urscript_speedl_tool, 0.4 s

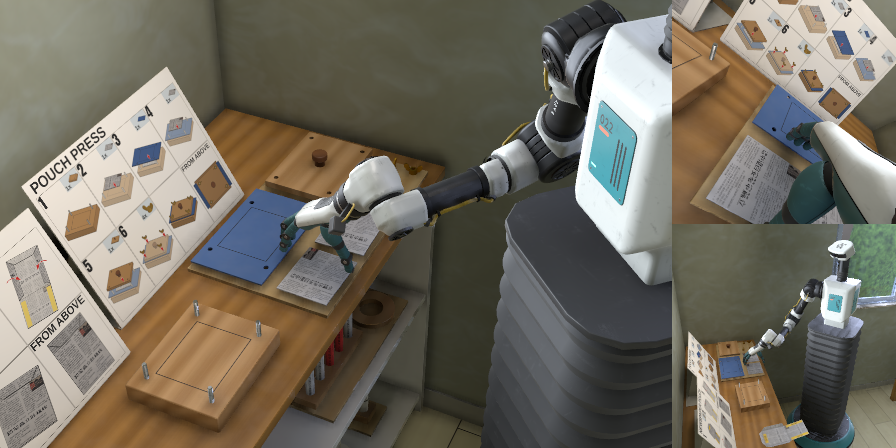R -51 1155 1317, -1 100 1, -89 -2 46, 96, tips 15 -18 120, 21 111 121, 4 112 122, -12 112 118, -28 109 99. Base. Camera 2001, -1 63 77, 100 1 0

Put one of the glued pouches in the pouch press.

speedl(in_tool([0.006, -0.003, 0.090, 0.00, 0.00, 0.00]), a=5)
rq_move(0)
set_thumb([0.000, 0.000, 0.000])
set_index([0.000, 0.000, 0.000])
set_middle([0.000, 0.000, 0.000])
set_ring([0.000, 0.000, 0.000])
set_little([0.000, 0.000, 0.000])
set_base([0.000, 0.000, 0.000])
